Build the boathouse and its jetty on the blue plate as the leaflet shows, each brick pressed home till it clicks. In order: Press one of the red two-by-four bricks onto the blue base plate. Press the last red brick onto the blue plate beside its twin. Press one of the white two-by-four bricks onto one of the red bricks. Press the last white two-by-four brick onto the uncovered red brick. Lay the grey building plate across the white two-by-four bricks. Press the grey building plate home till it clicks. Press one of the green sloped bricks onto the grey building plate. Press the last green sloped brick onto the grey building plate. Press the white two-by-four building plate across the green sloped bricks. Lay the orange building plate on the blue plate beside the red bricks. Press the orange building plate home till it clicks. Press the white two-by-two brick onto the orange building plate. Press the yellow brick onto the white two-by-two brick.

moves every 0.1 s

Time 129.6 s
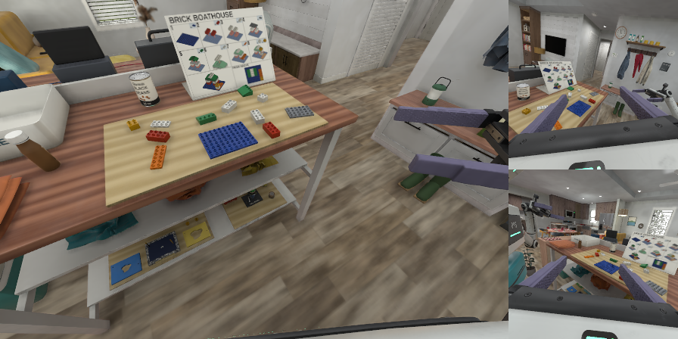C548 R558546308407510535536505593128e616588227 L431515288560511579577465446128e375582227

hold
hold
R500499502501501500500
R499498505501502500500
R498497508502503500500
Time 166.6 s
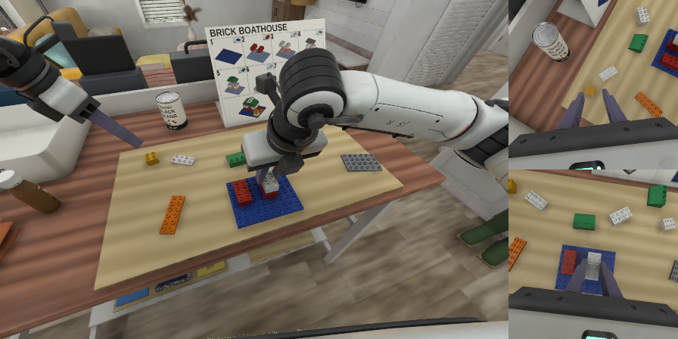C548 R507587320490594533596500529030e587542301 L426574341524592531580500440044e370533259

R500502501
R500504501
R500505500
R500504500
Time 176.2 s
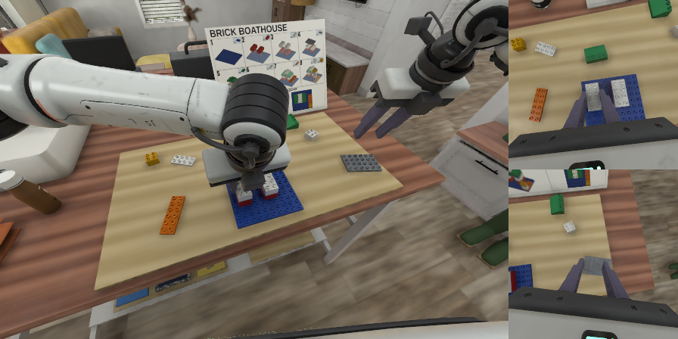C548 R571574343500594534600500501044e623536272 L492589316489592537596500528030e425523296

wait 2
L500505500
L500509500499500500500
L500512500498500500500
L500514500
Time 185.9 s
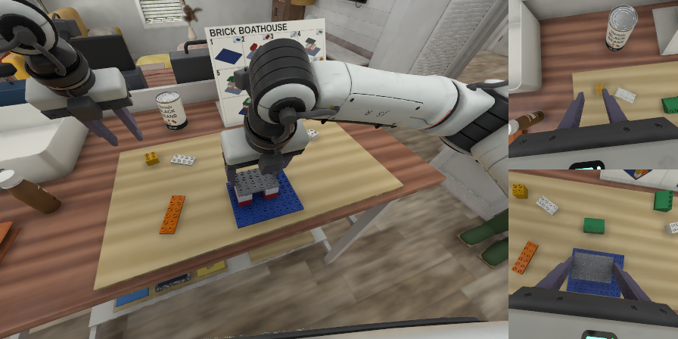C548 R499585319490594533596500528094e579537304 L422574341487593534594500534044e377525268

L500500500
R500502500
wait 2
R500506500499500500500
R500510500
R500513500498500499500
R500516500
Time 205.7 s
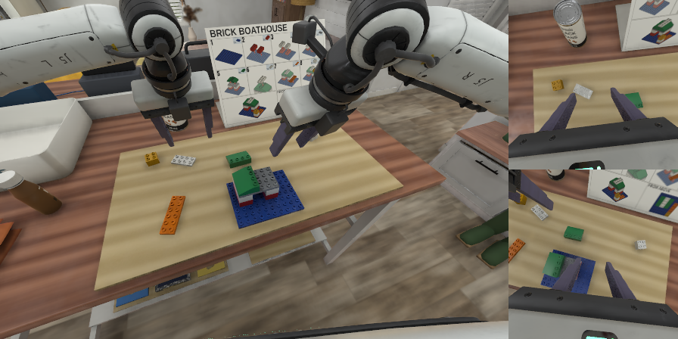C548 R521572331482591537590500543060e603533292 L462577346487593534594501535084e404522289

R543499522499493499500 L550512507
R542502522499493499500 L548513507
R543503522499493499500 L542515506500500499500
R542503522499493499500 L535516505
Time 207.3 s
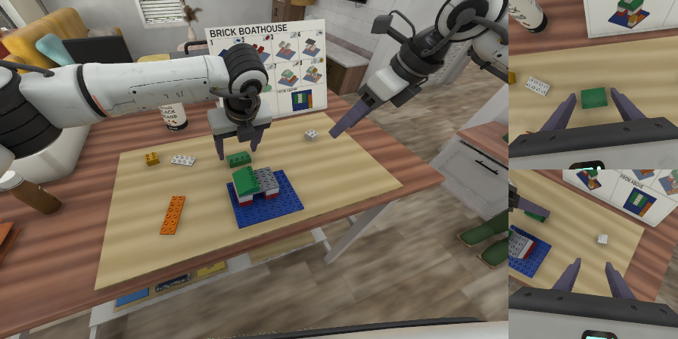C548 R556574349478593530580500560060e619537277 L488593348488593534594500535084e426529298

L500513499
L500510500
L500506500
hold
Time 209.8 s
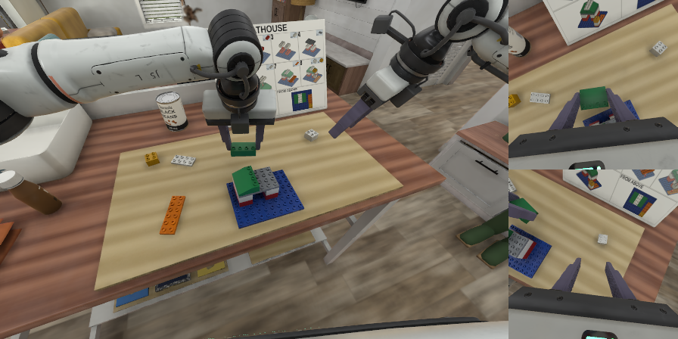C548 R556574349478593530580500560060e619537277 L493581342501593536600500497062e421525296

L510491490500519500500
L510491490500518500500
L510491489499518499500
L510492489499519499500
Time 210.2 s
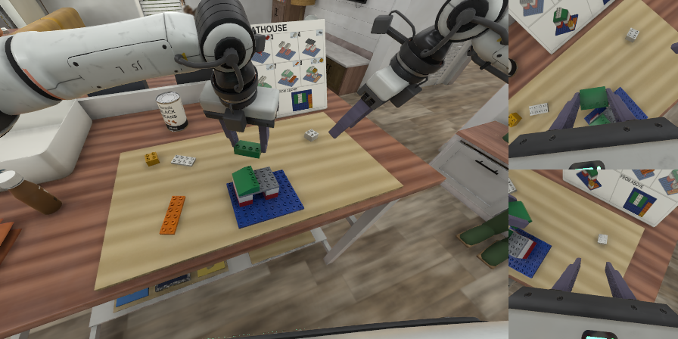C548 R556574349478593530580500560060e619537277 L498577338511593534595500469062e418524295

L509493489500519500500e495497498
L509492489500519500500e495497498
L509492489500519500500e497499499
L510494489500519500500e497500499
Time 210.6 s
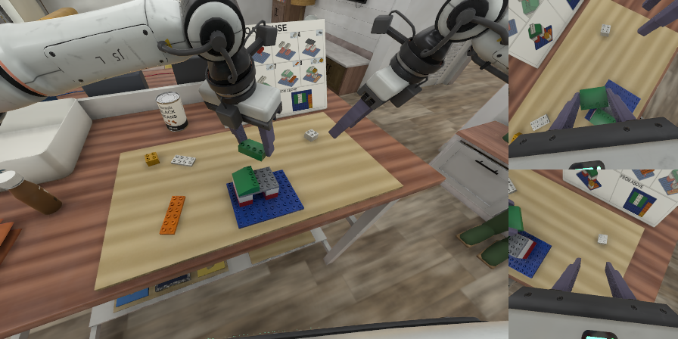C548 R556574349478593530580500560060e619537277 L501574333519593530584500446062e416523294

L510494488500518500500e499502500
L510493488499518500500e499502500
R500500500 L509494488499519500500
L509495489500519499500
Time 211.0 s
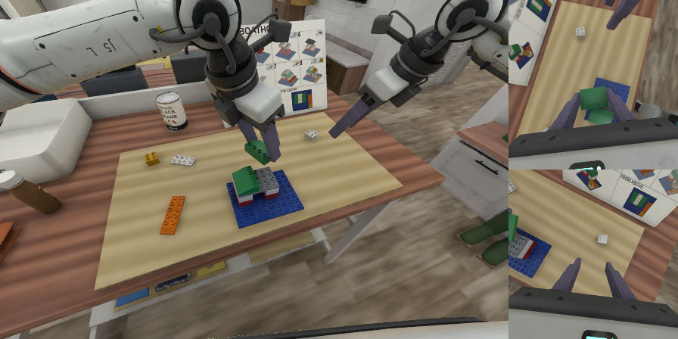C548 R556574349478593530580500560060e619537277 L506571328527594522563500422062e416524294

L508497488500519499500
L507500488500519500500
L506505488500518500500
L503515489500514500500
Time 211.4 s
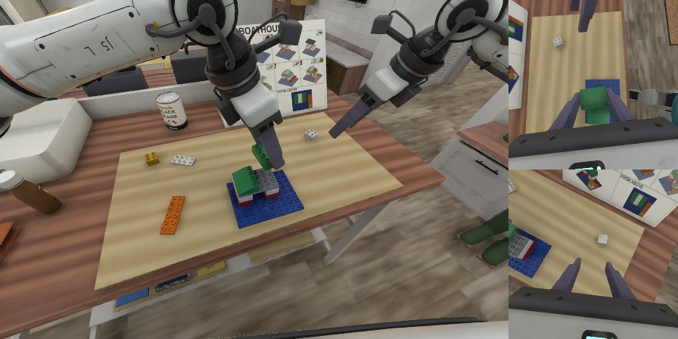C548 R556574349478593530580500560060e619537277 L508571323533593515542500409062e416526295

L499524491500510500500
L497524495500506500500
L497518497
L498510499
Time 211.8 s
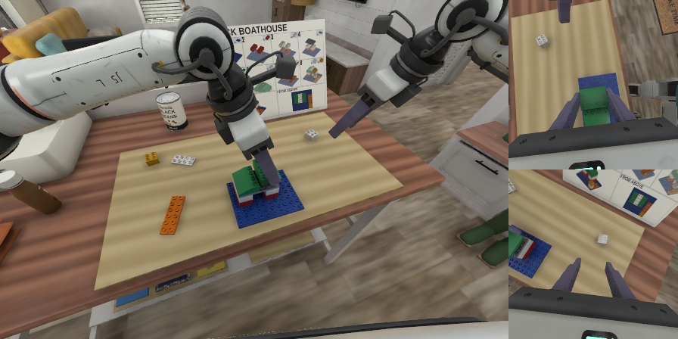C548 R556574349478593530580500560060e619537277 L508580320534593510529500404062e413532294

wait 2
L500500500
hold
L499501500
L498502499
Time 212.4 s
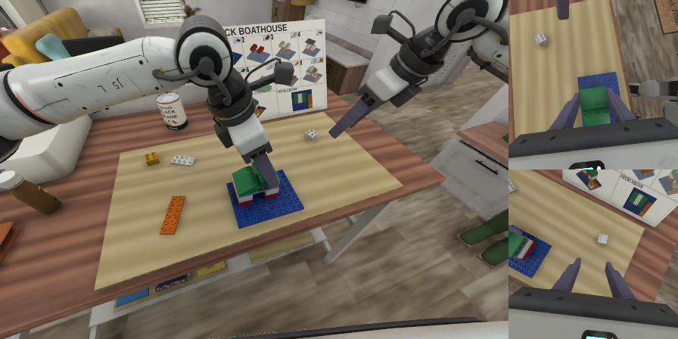C548 R556574349478593530580500560060e619537277 L507582320534593511529500404062e413532294

L498502499
L499502500
L500504501
L500505501
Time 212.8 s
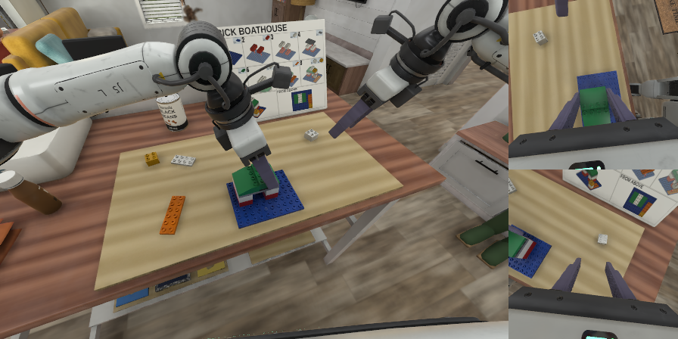C548 R556574349478593530580500560060e619537277 L507583319534593510529500404062e412533294

L500503500
hold
hold
L500505500499500501500
L500509500
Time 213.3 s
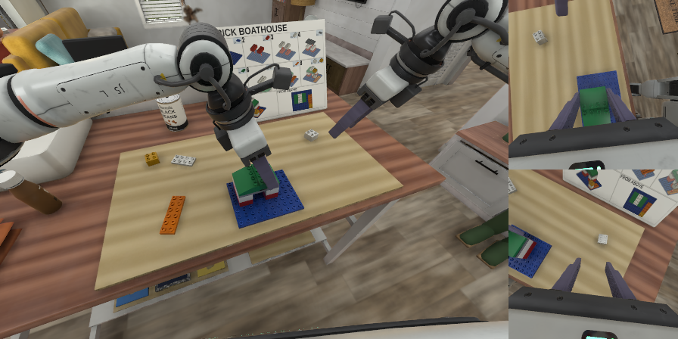C548 R556574349478593530580500560060e619537277 L507583320534593510529500404062e413533295

L499512500499500501500
L499515500
L499518500498500502500
L499520500
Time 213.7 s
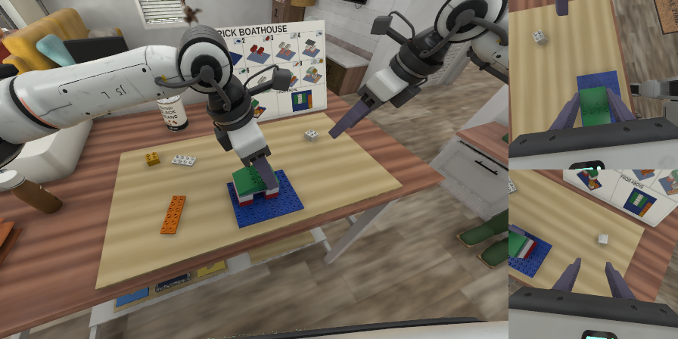C548 R556574349478593530580499560060e619537277 L507584320534593510529500404063e413534295

L499521500
L499520500
L499521500
L499522500498500503500
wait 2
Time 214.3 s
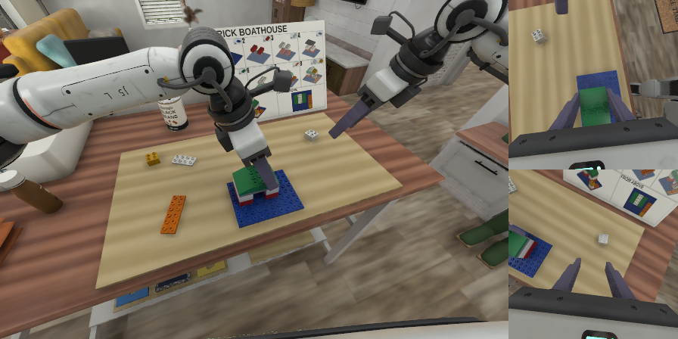C548 R556574349478593530580499560060e619537278 L507584320534594510529500404063e413534295

L499513500499500501500
L499506500500500501513
L500502500500500500500
L500500500
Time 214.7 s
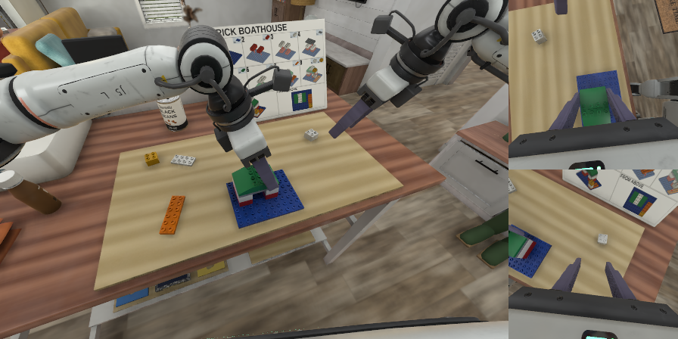C548 R556574349478593530580500560060e619537277 L507584319534594510529500404062e413534294

hold
hold
hold
hold
hold
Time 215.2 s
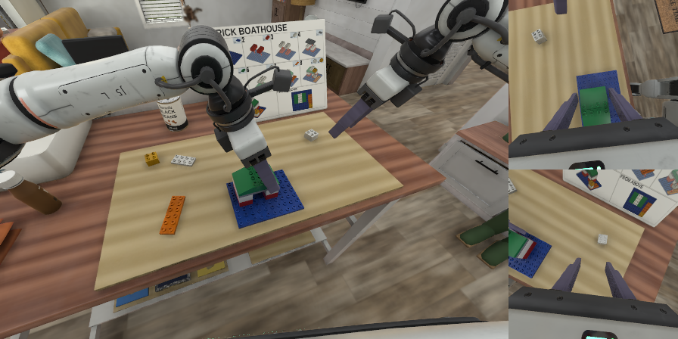C548 R556574349478593530580500560060e619537277 L507584319534594510529500404075e413534294

L500492500
L498482501500499500508
L490475505500495500500
L481474509500490500500
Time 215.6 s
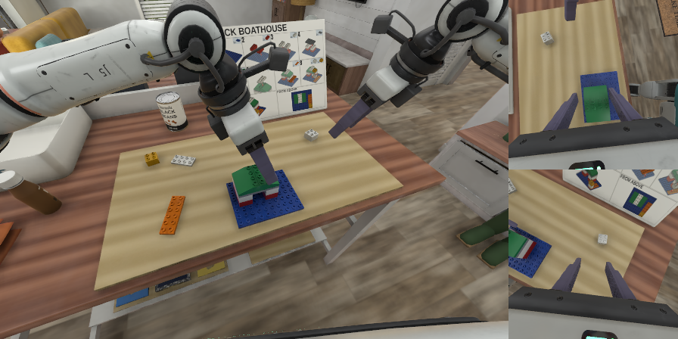C548 R556574349478593530580500560060e619537277 L504576321533594512534500406079e412530294

L472483514500486500500
L467495516500483500500
L465502517500481500500
L464504517500481500500
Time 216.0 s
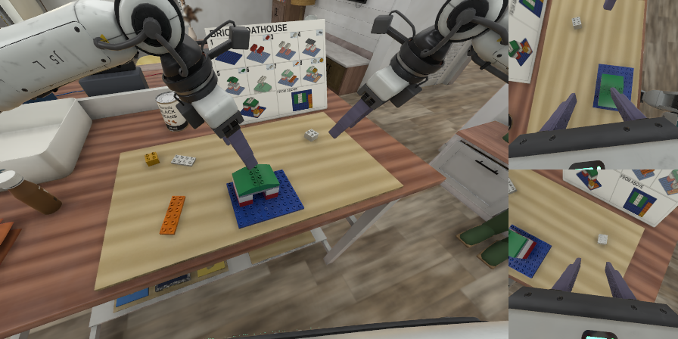C548 R556574349478593530580500560060e619537277 L492573327530593519555500416083e403528290

L464506517500482501500
L464507517500481501500
L464507517500481500500
L464508517500482500500
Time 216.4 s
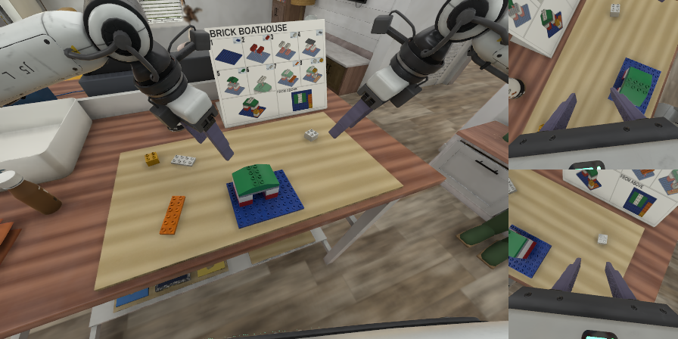C548 R556574349478593530580500560060e619537277 L474576336523593528578500438083e395529285

L464510517500482500500e487500490
L464511517500481501500
L464511517500481501500
L464512516500481500500
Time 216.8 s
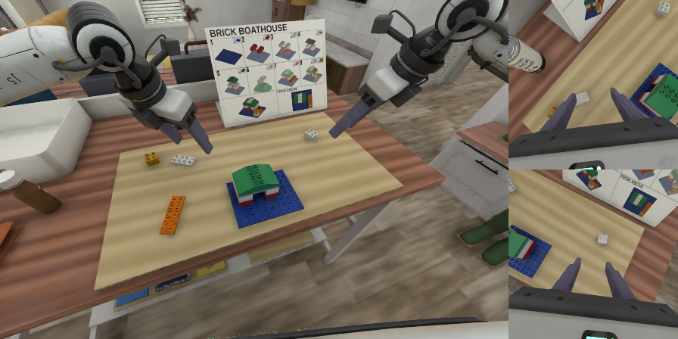C548 R556574349478593530580500560060e619537277 L459581343514594532592500462083e389530281

L467514515501483500500
L472515512501486501500
L483516507500491501500
L493515503
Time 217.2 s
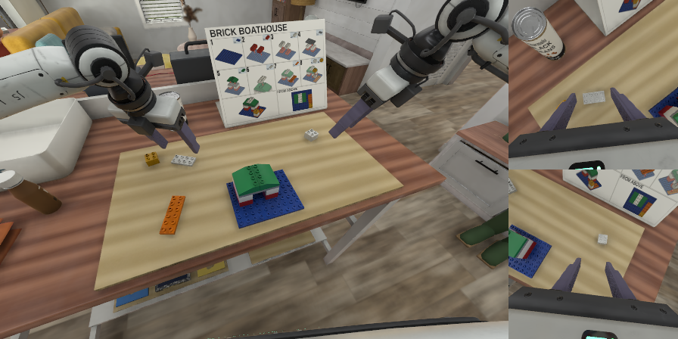C548 R556574349478593530580500560060e619537277 L449588348507594535598500479083e386533278

L498510501
hold
hold
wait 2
L501505499
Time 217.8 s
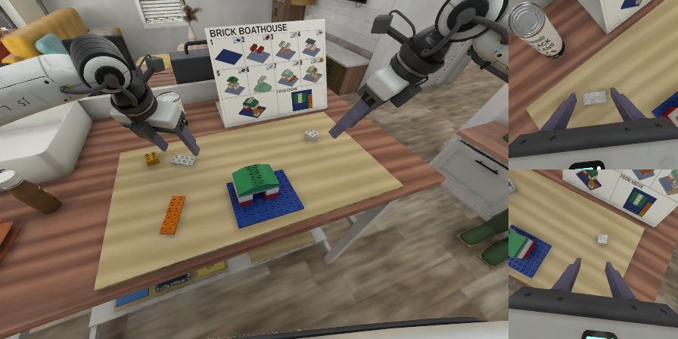C548 R556574349478593530580500560060e619537277 L449589348507593535598500479083e385534278

L501510499
L500514499
L500514499
L500513500
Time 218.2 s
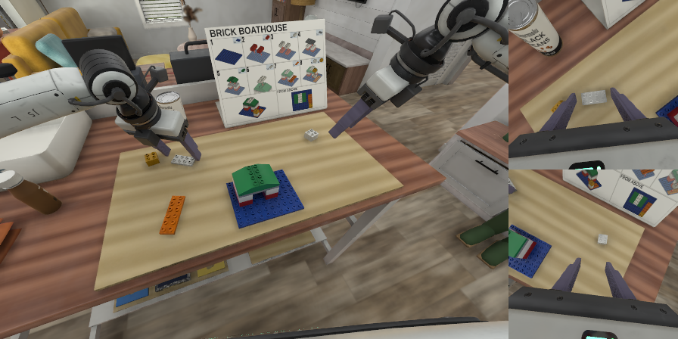C548 R556574349478593530580500560060e619537277 L449594348507594535598500479083e385536278

L500510500
L500506500
hold
hold
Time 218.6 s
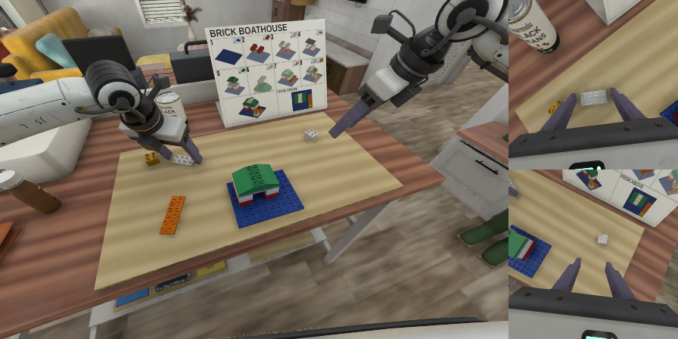C548 R556574349478593530580500560060e619537277 L449597348507594535598500479083e385538278

L500500500500500499460
L500500500500500499460
L500500500500500500460
hold
